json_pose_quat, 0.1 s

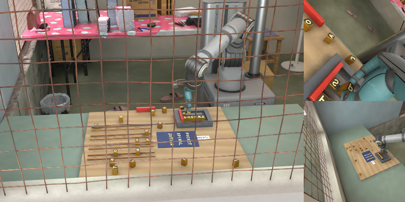R 374 -257 71, 16 2 -99, -99 2 -16, 5, tips 13 26 104, 14 50 105, 6 38 53. Base. Camera 1624 -495 743, -89 7 -45, 8 100 -1
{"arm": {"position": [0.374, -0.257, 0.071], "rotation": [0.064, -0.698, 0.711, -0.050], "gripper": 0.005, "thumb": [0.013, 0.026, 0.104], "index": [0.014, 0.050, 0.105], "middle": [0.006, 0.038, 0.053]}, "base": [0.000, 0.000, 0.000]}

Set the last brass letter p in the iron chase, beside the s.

{"arm": {"position": [0.374, -0.257, 0.064], "rotation": [0.069, -0.695, 0.715, -0.038], "gripper": 0.000, "thumb": [0.014, 0.039, 0.100], "index": [0.015, 0.038, 0.101], "middle": [0.006, 0.037, 0.054]}}
